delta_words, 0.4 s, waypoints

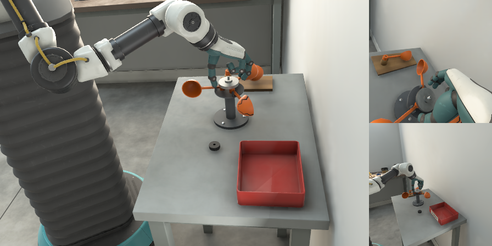R 54 501 864, -1 100 1, 94 1 35, 66, tips 15 6 124, 23 87 125, 6 87 125, -10 40 66, -22 39 59. Base. Camera 635, -8 59 80, 99 13 0

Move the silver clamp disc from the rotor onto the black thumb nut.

R down 7 tipright 1 open 1t499500500i500501500m500500500r500500500l500500500 B500500500
